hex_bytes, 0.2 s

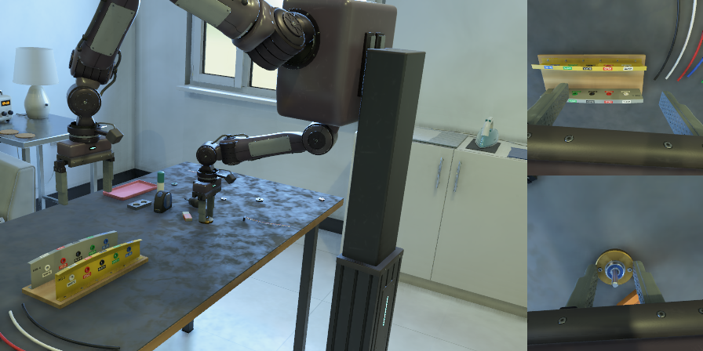R -140 646 1640, 0 100 0, -39 0 -92, 42. L -364 412 1135, 0 100 0, -55 0 -83, 110. Base. Camera 667, 2 29 96, 100 -7 0

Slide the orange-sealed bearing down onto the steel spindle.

8007FD74A8008008009E5800800800800800800000800800800
